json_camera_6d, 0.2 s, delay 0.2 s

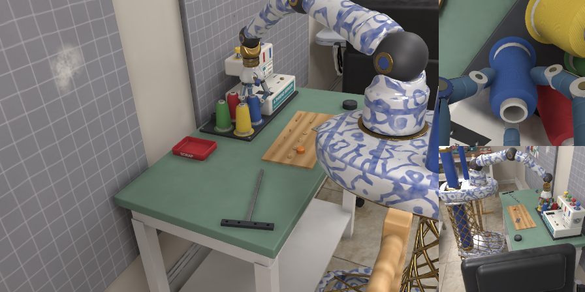R 127 -162 1544, 9 86 50, -93 -10 35, 40, tips 0 -27 146, 25 15 146, -24 14 146. Base. Camera 1470, -10 -86 -50
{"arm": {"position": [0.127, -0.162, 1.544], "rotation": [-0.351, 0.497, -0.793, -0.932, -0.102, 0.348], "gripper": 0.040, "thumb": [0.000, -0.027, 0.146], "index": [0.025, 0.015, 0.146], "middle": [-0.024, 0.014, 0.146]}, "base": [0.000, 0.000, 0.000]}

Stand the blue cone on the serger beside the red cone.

{"arm": {"position": [0.128, -0.160, 1.544], "rotation": [-0.351, 0.497, -0.793, -0.932, -0.102, 0.348], "gripper": 0.044, "thumb": [0.000, -0.029, 0.146], "index": [0.027, 0.016, 0.146], "middle": [-0.026, 0.015, 0.146]}, "base": [0.000, 0.000, 0.000]}
